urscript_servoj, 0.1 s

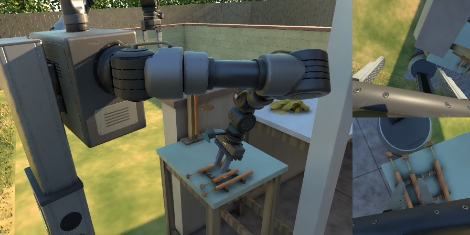R joints 88 42 -120 115 -53 3 -6, 385 -238 89, -22 24 -95, 30 94 17, 29. L joints 142 31 -135 90 -78 42 137, 530 346 470, 0 0 -100, 0 -100 0, 110. Torso joints 737. Base. Camera -205 -739 631, 57 72 -40, 77 -64 -5
servoj([1.5328, 0.7378, -2.0975, 1.9984, -0.9199, 0.0509, -0.0962]) # right
rq_move(188) # right
servoj([2.4728, 0.5389, -2.3574, 1.5782, -1.3536, 0.7377, 2.3842]) # left
rq_move(0) # left
set_torso([0.737])
set_base([0.000, 0.000, 0.0000])

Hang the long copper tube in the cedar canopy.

servoj([1.5468, 0.6644, -2.1374, 1.9882, -1.0071, 0.0251, -0.1093]) # right
